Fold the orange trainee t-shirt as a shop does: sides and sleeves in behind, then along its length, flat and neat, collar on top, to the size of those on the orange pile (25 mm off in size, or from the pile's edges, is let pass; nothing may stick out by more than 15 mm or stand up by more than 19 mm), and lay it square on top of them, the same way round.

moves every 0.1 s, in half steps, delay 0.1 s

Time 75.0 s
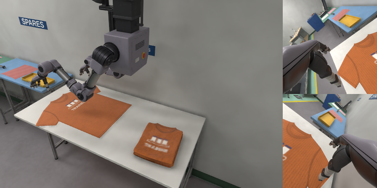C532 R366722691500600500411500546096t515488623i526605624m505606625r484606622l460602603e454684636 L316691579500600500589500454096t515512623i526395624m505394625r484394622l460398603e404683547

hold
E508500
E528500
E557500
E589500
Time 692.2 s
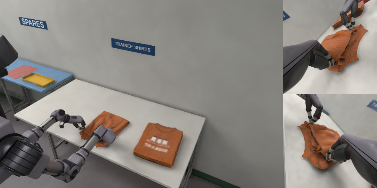C532 R438762517494597524474475593000t514545625i521552626m505549626r489547622l472548610e408716416 L390762545527596510410529468000t514456625i521449626m505452626r489453622l472452610e324715461

hold
Lt505469484
Rt505531484
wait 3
R500506500 L500506500
R500512500501500502500 L498512501501498497500
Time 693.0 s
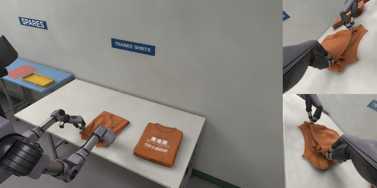C532 R438763517493597524474475593000t514548624i521553626m505549627r489547622l472548610e408715416 L390763545527596510410529468000t514455624i521449626m505452626r489453622l472452610e324715461

R499510494 L496512497502498495500
R500506487504500503500 L493508490502500495500
R499506480506500504500 L488504486502500495500
R501504479508500503500 L486504485503500492500
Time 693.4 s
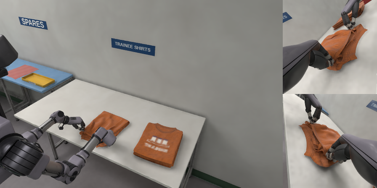C532 R438764515492596527474472592000t514548624i521553626m505549627r489547622l472548610e408717413 L388764543531594511411533468000t514455624i521449626m505452626r489453622l472452610e321717458

R500504478508500503500 L486502485503500492500
R500500478508500503500 L486502485503500492500
R500500478508500503500 L489502483503500492500
R499500480508500503500 L490500485503500492500
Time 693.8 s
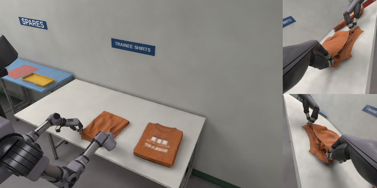C532 R438764510490594532475466591000t514548624i521553626m505549627r489547622l472548610e408720406 L386764540537592514413539468000t514455624i521449626m505452626r489453622l472452610e317720454

R498498483508500503500 L489498488503500492500
R497496486507500501500 L490496489501500493500
R499488489 L494490492500500496500
R502480490503500501500 L495478496501500497500
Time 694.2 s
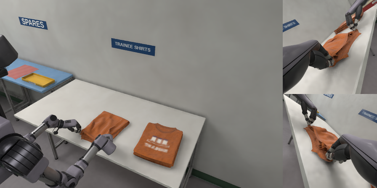C532 R438763507489592537475462589000t514548624i521553626m505549627r489547622l472548610e407722401 L384763538541590515415543469000t514455624i521449626m505452626r489453622l472452610e313722451

R505466493 L495466498
R509456491503500501500 L494456496501500497500t501502500i500501499m500497499r500496500l499496500
R512450487503500501500 L491450496
R512454485503498501500t501497500i500497499m500501498r500504500l499504500 L489454496501500497500i500501499
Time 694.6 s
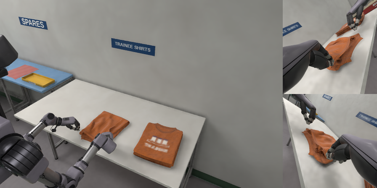C532 R439754505489591539475460588000t514548624i521553626m505549627r489547622l472548610e408723399 L382754537542589515416545469000t515457624i521448626m505450625r489451621l471449610e312723449

R508472489t501495500 L493472499501502497500t503479491i499513495m500505497
R502490499501500502500m500500499 Lt504468484i498519492m500508496
Rt501500499r500501500
Rt503525489i499485494m500493497 L500500500t504479490i499514493m500506497
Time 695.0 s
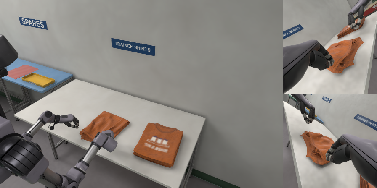C532 R440750504488591540475459588000t515542624i521552626m505550626r489551622l471552609e410723398 L381751537543589515416546470000t514453623i521448626m505450625r489450622l471448610e311723449

Rt504526488m500493496 Lt503485494i499512495m500505498
Rt503523490m500494497 Lt503485493
Rt503515494i499489496m500496498 Lt503481491i499514494m500506497
Rt503516493i499489495m500495497 Lt503483493i499513495
Rt503514495i499490496m500496498 Lt503483493
Lt503483492
Rt503518492i499488495m500495497 Lt503486494i499512496m500505498
Rt502509496i499492497m500497498 Lt502489496i499510496m500504498
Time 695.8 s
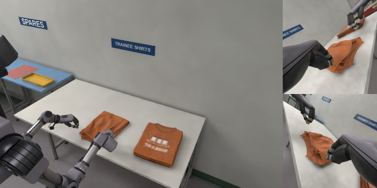C532 R440750504488591540475459588000t514545624i521552626m505550626r489551622l471552610e410723398 L381751537543589515416546470000t514453623i521447626m505449625r489450622l471448610e311723449

Rt502508497i499493497 Lt502487495i499511496
Rt503515494i499489496m500495498 L501500502500498500500t502491496i499509496m500503498
R499500516495504498500t502511496i499492497m500498499r500501500l500501500 L513500509497496508500t502494498i500506498m500501499r500498500l500499500
R498500537487506496500t501504498i500496498m500499499 L530498519494494514500t501498499i500504498r500499500
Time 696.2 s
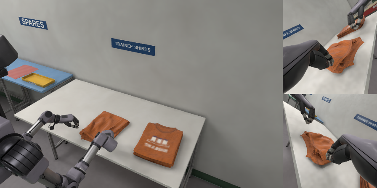C532 R440751504488591539476459588000t514545624i521553626m505551625r489551622l471552610e409723399 L382751537543589516416545469000t514455624i521447626m505449625r489450622l471448610e313722450

R499496550482508496500t501494501i500503500m500505500r500505500l499505500 L537494528492492520500t501506500i500496500m500496500r500496500l499496500
R499496550482510496500t501497501i500500499m500501500r500501500l500501500 L538496530490490521500t500503500i500501499m500499500r500499500l500499500
R496498545482510496500t501494501i500502500m500504500r500504500l499503500 L538498526492490520500t500506500i500498499m500496500r500496500l499496500
R495500543482508496500t500498500i500500499m500501500r500501500l500500499 L536498522492492520500t500503500i500500499m500498500r500498500l500498500
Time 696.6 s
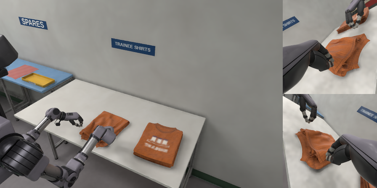C532 R440751514493596528481471594000t515541625i521554625m505553625r489554622l470555610e406717413 L389751543529595512413531461000t515458624i521446626m505447625r489447621l470445610e326716456

R499500546482508496500t500495500i500504500m500504500r500504500l499504500 L535498525493492522500t500506501i500495500m500495500r500495500l499496500
R499502546483508493500t500499500i500501500m500501500r500501500l500501500 L536500527493492522500t500502500i500498500m500498500r500498500l500498500
R497506542484508495500t500496500i500504500m500503500r500503500l499504500 L534506523491490518500t500505500i500495500m500495500r500495500l499495500
R494512541483510497500t500499500i500501500m500501500r500501500l500501500 L531512520492490515500t500501500i500499500m500498500r500499500l500498500
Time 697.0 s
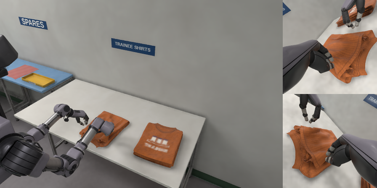C532 R440751523497599515485485598004t515537625i521556625m505556625r488557622l470558609e405710425 L396751548514599507412515455005t515463624i521443625m505443625r488443621l470442610e336708463

R496518536483510497500t500496500i500504500m500504500r500504500l499504500 L528518519492490515500t500505500i500495500m500495500r500496500l499496500
R498520530483510497500t500493500i501507500m500507500r499507500l499506500 L525522519492492515500t500507500i501493500m500494500r499494500l499494500
R499524521t500490500i501510500m500510500r499509500l498509500 L517526512496494509500t500509500i501491500m500491500r499491500l499494500
R497528513497502499500m500508500r499508500l498508500 L509530504l499493500
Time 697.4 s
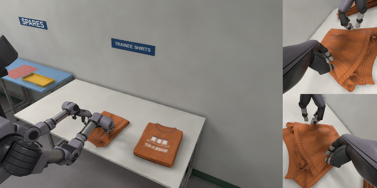C532 R439755530499600503492497600015t515532625i522562625m505562625r488562622l469563609e406701434 L401755552503600501414503448017t515469624i522437625m505437625r488437621l468436610e342699470

R497534504t500495500m500505500 L503534501
R500534500i500502500 L500532500
R501520502 L501518502
L500508500
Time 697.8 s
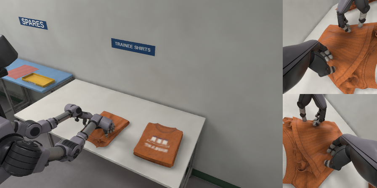C532 R439762531499600502492498600027t515526625i522568625m505568625r487568622l467569609e407700435 L402762552502600501415502448027t515474624i522432625m505432625r487432621l467431610e343697471

R500500500
hold
hold
R500506500 L500506500
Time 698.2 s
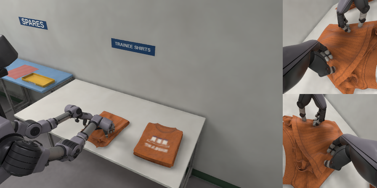C532 R439762531499600502492498600028t515526625i522568625m505568625r487569622l467569609e407700435 L402762552502600501415503448027t515474624i522432625m505432625r487432621l467431610e342697471

R500512500 L500512500
R499512498 L500512500
R499508498 L500510500t501501500
R499508498 L499508498m500499501
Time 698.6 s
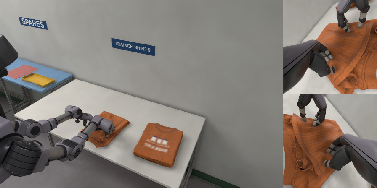C532 R439764531499600502492497600028t515526625i522568625m505568625r487569622l467569609e408700436 L402764552502600501415503448027t515474624i522432625m505432625r487432621l467431610e343696472

R500508500t500499500 L499508498
Lt500501501
hold
R498504496m500501501 L498506496t500501501
R498506496m500502501
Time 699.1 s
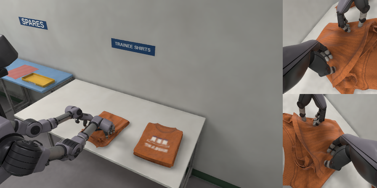C532 R439765531500600503492497600028t515525624i522568625m505567625r487568622l467569609e408699436 L402765552502600501415503448027t515474625i522432625m505432625r487432621l467431610e343696472

hold
Li500499501
hold
R499506498i500500501m500502501
Lt500502500
R500506496t501499500
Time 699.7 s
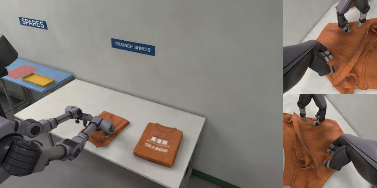C532 R439765531500600503492497600028t515525624i522568626m505568625r487568622l467569609e408699436 L402765552502600502415503448028t515474625i522432626m505432625r487432621l467431610e343696472

Ri500501500m500503501 L498508496
hold
Rt500499500
L498506496t501502500
Li500500499
B497499501
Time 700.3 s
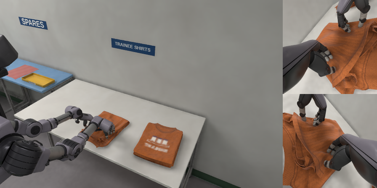C532 R439765531500600503492497600028t515525624i522568626m505568625r487569622l467569609e408699436 L402765552502600502415503448028t515475624i522432626m505432625r487432621l467431610e343696472

Lm500499500 B487497503
Rm500503502 Li500499500 B472493506
Rm500502501 B457490509
B449488511
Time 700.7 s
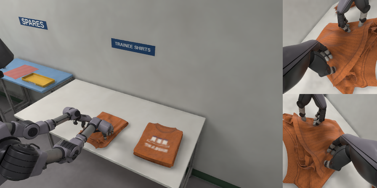C532 R434765523500600503491497600030t515525624i522569626m505570626r487569622l467569609e405699426 L397765543502600502416503446029t516475624i522431625m505431625r487432621l467431610e339696462

Lt500498500m500501500r500502500l500502500 B448487512
Ri500499499 Lt500494499i500502500m500502500r500504500l501505500 B453488511
Rm500499500 Lt500490498i500505499m500503499 B463491508
Lm500503499r500503500 B478495505
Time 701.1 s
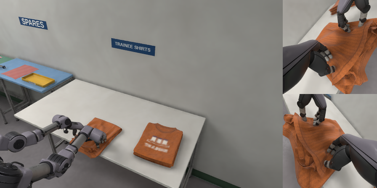C532 R425765504500600503488497599029t515525624i522569625m505570626r487569622l467569609e399699408 L387765523502600502417503444022t515469623i522432625m505432625r488435621l468435610e332696441

Lt500498500i500502500r500502500l500502500
Rt500502500r500498500l500498500 Lt500502501m500502500r500502500
Rt500506499i500498500m500499500r500495500l501495500 Lt500504501r500502500
Rt501511497i500496499m500498499 Lr500502500l500502500
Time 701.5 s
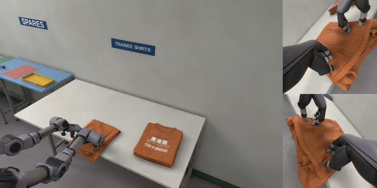C532 R424765503499600503487497599026t515526624i522567625m505568625r487567622l468568609e398700406 L386765522502600502418503443018t515468623i522435625m505435624r488437621l468436610e331696439

Rt501509498 Lm500500501
Rt500504499i500498500m500499500r500498500 Lt500503501
Rt500499501i500500501l500499500
Rt500497501i500501501m500500501
Rr500499500l500498500 Lr500501500
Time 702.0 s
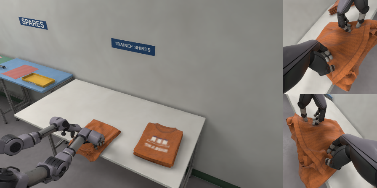C532 R424765503499600503487497599020t516531623i522566625m505567625r488563622l468564609e398699406 L387765522502600502418503443019t515469624i522435625m505435625r488439621l469438610e331696440

Rt500498501r500498500
R499502498 L499500498l500501500
hold
R499494498t500499500r500501500 L499496498r500499500l500500499
R499482498500502500500t500498500r500503500l500502500 L499484498500502500500t500502500r500497500l499497500
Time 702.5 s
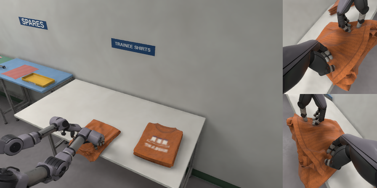C532 R424764503499600503487497599021t515530624i522566625m505567625r488561622l469563609e398699406 L386764522502600501418503443020t515470624i522435625m505435625r488440621l469439609e331696439

R499476498t500496500i500502500m500502500r499506500l499506500 L499476498t500505500i500497500m500497500r499493500l498493500
R500472500502502499500t500498500i500501500m500500501r500504500l499505500 L500472500501502497500t500502500i500499500m500499500r500495500l499495500
R500470500502502499500t500496500i500503500m500502500r500505500l499506500 L500472500501502497500t500504500i500497500m500496500r499494500l499494500
R500474496t500499500i500501500m500501500r500502500l500502500 L497474499t500501500i500499500m500499500r500498500l500498500
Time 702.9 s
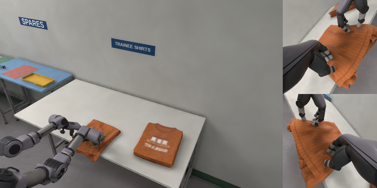C532 R424759503500600504489496599026t515527624i522568625m505568626r487567622l468568609e396701405 L386759522503600502417504445025t515473624i522433625m505433625r487433621l468432609e331698437

R501478488507500501500t500495500i500504500m500504499r500505500l499504500 L491476495504504494500t500505500i500496500m500496500r500495500l499495500
R503478481519498503500t500499500i500501500m500501500r500501500l500501500 L485478491509506485500t500502500i500499500m500499500r500499500l500499500
R501484473526496504500t500496500i500503500m500503500r500504500l499504500 L478484486513506479500t500504500i500496500m500496500r500496500l499496500
R502486471527494506500t500499500i500501500m500501500r500501500l500501500 L475486483514504476500t500501500i500499500m500499500r500499500l500499500
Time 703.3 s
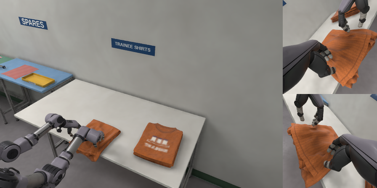C532 R425754499498599515488485598032t515524624i523570625m505570625r487570622l467571609e394708397 L384754520513599508416515448032t515477624i523430625m505430625r487430621l467429609e326705432

R504484470527494506500t500495500i500504500m500504500r500504500l499504500 L474484485514504476500t500504500i500496500m500496500r500496500l499496500
R505484472526494504500t500498500i500502500r500502500l500501500 L476484486514506476500t500502500m500498500r500498500l500499500
R502486471528494503500t500496500i500504500m500504500r500504500l499503500 L474486485515506476500t500505500i500496500m500496500r500496500l499496500
R504488470527496506500t500499500i500502500r500502500l500501500 L473490484514506476500t500502500l500498500
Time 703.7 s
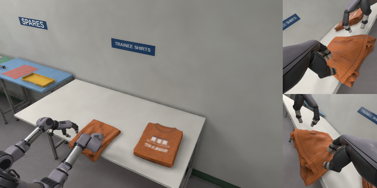C532 R425750494495594534484465592039t515520624i523574625m505574625r487574622l466574609e394716385 L379750518530594518418535454039t515480624i523426625m505426625r487426622l466426609e317714424

R503490468527496506500t500496500i500504500m500503500r500504500l499504500 L473492484511506475500t500504500i500497500m500496500r500496500l499496500
R504494470527496506500t500498500i500502500r500502500l499502500 L474494485511504475500t500501500m500498500r500498500
R503496468525496506500t500496500i500503500m500503500r500503500l499504500 L471496484509504476500t500504500i500497500m500497500r500497500l499496500
R503498468522498505500t500499500i500501500r500501500 L472498482510504478500t500501500
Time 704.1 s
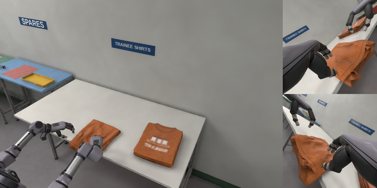C532 R426748488490585552483447583045t515517624i523577625m505577625r487577622l466578609e397722373 L374748514547585524425553461045t515483624i523423625m505423625r486422622l465422609e306720419

R503500468524498505500t500496500i500503500m500503500r500503500l499503500 L473498484510504478500t500504500i500497500m500497500r500497500l499497500
R503500468525498506500t500499500i500501500r500502500l499503500 L471500484509506476500t500501500i500499500
R503500468523498507500t500496500i500503500m500503500r500503500 L473500484509506476500t500504500i500497500m500497500r500497500l500498500
R503500468525498506500t500499500i500501500m500501500r500501500l500501500 L474500485512504477500t500501500i500499500m500499500r500499500l499498500
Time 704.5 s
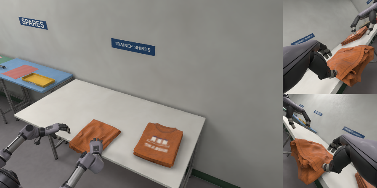C532 R426747481486574565485433573051t515515624i523579625m505580625r486580622l465582609e400725362 L368747511561574528433567468051t515486624i523420625m505419625r486419622l465419609e294723416

R503500468525496506500t500496500i500503500m500503500r500503500l500502500 L473500484512504477500t500504500i500497500m500497500r500497500
R503500468525496506500t500499500i500501500m500501500r500501500l499503500 L472502482509506476500t500501500i500499500m500499500r500499500l499497500
R502500471525498506500t500496500i500503500m500503500r500503500 L473500484509506476500t500504500i500497500m500497500r500497500
R501500469525498506500t500499500i500501500m500501500r500501500l499502500 L474498485509504476500t500501500i500499500m500499500r500499500l499497500
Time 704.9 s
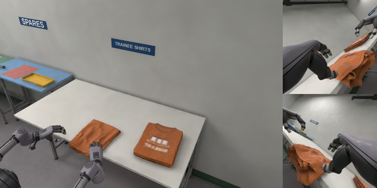C532 R426747475482560578487420559056t515512624i524582625m505583625r486582622l464585609e407726351 L363747507573560531445580476056t515488624i524418625m505417625r486417622l464415609e283723415

R503500468525496506500t500497500i500503500m500503500r500503500 L473498484510504478500t500503500i500497500m500497500r500497500l500499500
R503500468524496505500t500494500i501506500m500505500r499506500l500501501 L475500483510506478500t500506500i501494500m500495500r500495500l499498500
R504498479518498505500t500491500i501509500m500508500r499509500l499503500 L480500489507504482500t500509500i501491500m500492500r499491500l499497499
R500498491t500489500i501511500m500510500r499511500l499506499 Lt500511500i501490500m500490500r499490500l499494498
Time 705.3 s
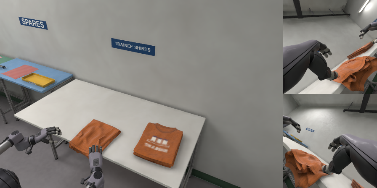C532 R427746469479547586489412545068t515506624i524588625m505588625r485589622l464587610e413725345 L358746504582546533457589483068t515494624i524412625m505412625r486412622l463412609e276722416

R500498500503498501500t500492500m500508500l498508497 Li501492500m500492500r499492500l499494498
Rt500495500 Ll499496499
hold
Ll500498499
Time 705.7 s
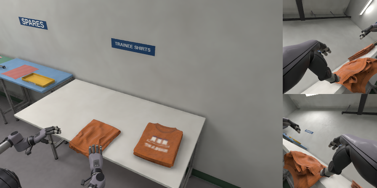C532 R427746469478546586489411544083t515497624i525596625m505596625r485596622l462594607e414724345 L358746504583545533458589483083t515502624i525404625m505404625r485404622l462406607e276722417

R500504500 L500504500
R500516500e500516500 L500516500e500516500
R500532500e500534500 L500532500e500534500
R498546501e498544501 L499546498e501544502
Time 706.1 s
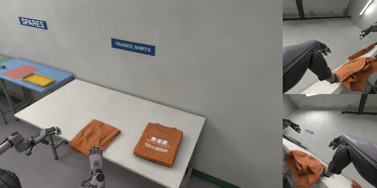C532 R427750469478546586489411544084t515497624i525596625m505596625r485596622l462594607e414728345 L358750504583546533458589483084t515502624i525404625m505404625r485404622l462408608e276725417

R500552500e499542503 L499552498e502542504
R500550500e501542502 L500550500e502540504
R500540500e500540500 L501540502e501540502
R500540500e500542500 L500540500e501540502
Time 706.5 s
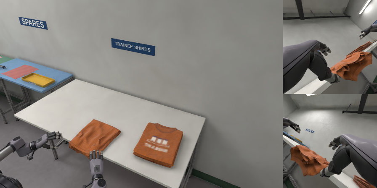C532 R427760469478546586489411544084t515497624i525596625m505596625r485596622l462594607e414737346 L358760504583546533458589483084t515502624i525404625m505404625r485404622l462408608e276734417

R500540500e500542500 L500540500e500542500
R500538500e499542498 L500538500e500540500
R500538500e499542498 L500538500e500542500
R500532500e500542496 L500532500e497542497
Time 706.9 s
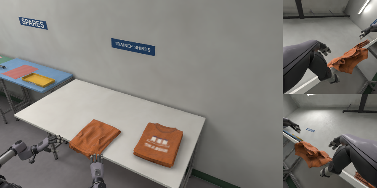C532 R427769469478546586489411544084t515497624i525596625m505596625r485596622l462594607e414746345 L358769504583546533458589483084t515502624i525404625m505404625r485404622l462408608e276743417

R500516500e500528496 L500516500e497528497
L500504500
hold
R500502500
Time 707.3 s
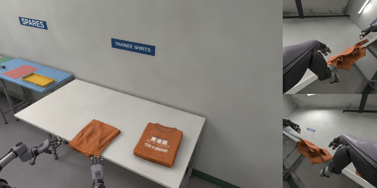C532 R427771469478546586489411544084t515497624i525596625m505596625r485596622l462594607e414749345 L358771504583546533458589483084t515502624i525404625m505404625r485404622l462408608e276747417

hold
Li500501500m500501500r500501500l500498499
R499502503t500497500i500503500m500503500r500503500l499503499 L503502501t500503500i500498500m500497500r500497500l499495498
R497504508 L505504502i500497500
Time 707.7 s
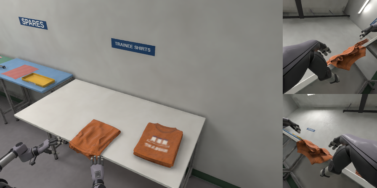C532 R427771469478546586489411544085t515497624i525596625m505596625r485597622l462595607e414749345 L358771504583546533458589483084t515503624i525404625m505404625r485404622l462408608e276747417

R496504511t500499500i500502500m500502500r500502500 L508504503502502499500t500501500i500499500m500498500r500499500l499496498
R496502511t501497500i500503500m500504500r500504500l499503499 L509502505t500503500i500497500m500497500r500497500l499497498
R496504511t501496500i500504500m500505500r500505500l499503498 L511502504500500500500t501505500i500496500m500495500r500495500l499496498
R496504511 L510502502l499497499
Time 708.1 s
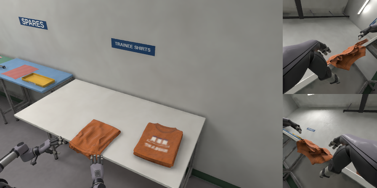C532 R426772471478546586489411544094t515492624i526601625m505601625r484602622l461598605e413749348 L360771505583545532458589484093t515508624i525399625m505399625r484399622l461402605e278747418

R496504511t500500501i500500501m500501500r500500499l500501499 L510502502t500499500i500501500m500500499r500501500l500501501
R496502511t500498499i500502499m500502500r500502500l499504498 L509502505t500501500i500499500m500498500r500499500l500499500
R498502510t500497499i500503499m500503500r500503500l499506497 L509502505t500503499i500496499m500496500r500496500l499497498
R498502510 L511502504
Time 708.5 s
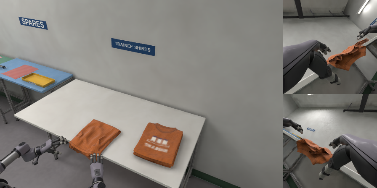C532 R425772473478546586489411544096t515489623i526601626m505604625r484605622l461599605e412749350 L362772506583545533458589484096t515510624i526396625m505396625r484396622l461401605e280747419

R496504511m500502500 L510500502
R496502511 L510500502
R496502511 L509500505
R496502511 L511502504
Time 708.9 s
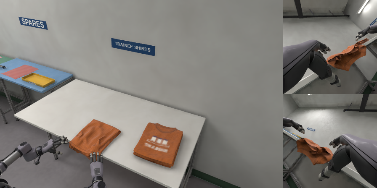C532 R424773476478546586489411544096t515488623i526605624m505606625r484606622l460602603e411749353 L364772506583545533458589484096t515512623i526394624m505394625r484393622l461401605e282747420

R496502511 L511502504
R496502511 L511502504
R498502510 L509500505
R498500510 L511500504
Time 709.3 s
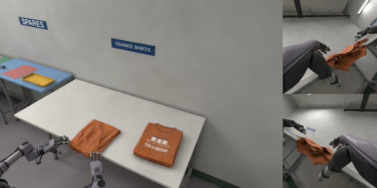C532 R423773478478546586489411544096t515488623i526605624m505606625r484606622l460602603e410749355 L366772507583545532458589484096t515512623i526394624m505394625r484393622l461401605e284746421

R497500512 L511500504
R497500512 L510502502
R496502511 L510502502
R495502509 L511500504
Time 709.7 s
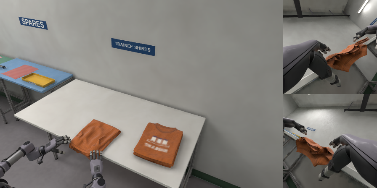C532 R423773480478546586489411544096t515488623i526605624m505606625r484606622l460602603e410749357 L369773508583545532458589484096t515512623i526394624m505394625r484393622l461401605e286746422

R496502511 L509500505
R499500512 L509500505
R497500512 L511500504
R496500511 L511502504
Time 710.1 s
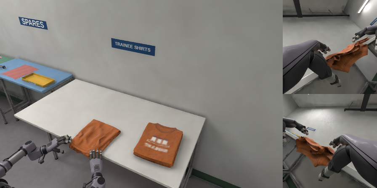C532 R422773483478546586489411544096t515488623i526605624m505606625r484606622l460602603e409749360 L371772509583545533458589484096t515512623i526394624m505394625r484393622l461401605e288745423

R496500511 L511502504
R496500511 L511500504
R496500511 L511498504
R498500510 L509500505
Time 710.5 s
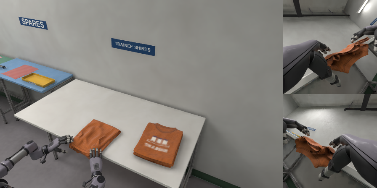C532 R421773485478546586489411544096t515488623i526605624m505606625r484606622l460602603e409748362 L373773510583545532458589484096t515512623i526394624m505394625r484393622l461401605e290745424

R498500510 L508500503
R497500512 L510500502
R497500512 L511500504
R496500511 L511500506
